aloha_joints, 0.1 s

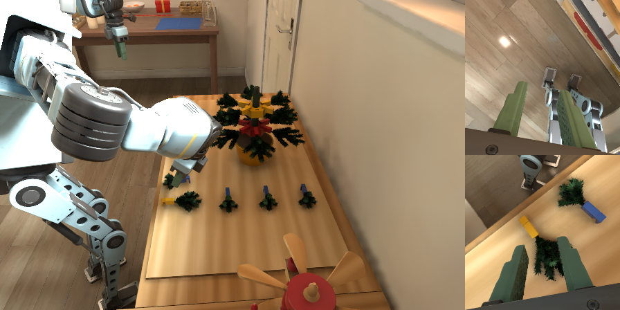R joints 75 94 -90 118 -77 66 -107, 245 -418 113, -21 35 -91, 85 52 1, 34. L joints 96 61 -79 126 -93 95 66, 377 266 245, -1 0 -100, 3 -100 0, 34. Torso joints 477. Base. Camera -39 -1031 700, 49 63 -61, 79 -61 0
[1.674, 1.071, -1.370, 2.205, -1.617, 1.652, 1.157, 0.31, 1.304, 1.649, -1.562, 2.057, -1.340, 1.144, -1.868, 0.31, 0.477, 0.000, 0.000, 0.000]

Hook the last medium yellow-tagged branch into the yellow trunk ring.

[1.674, 1.071, -1.370, 2.205, -1.617, 1.652, 1.157, 0.31, 1.245, 1.583, -1.588, 2.080, -1.449, 1.189, -2.063, 0.31, 0.477, 0.000, 0.000, -0.001]
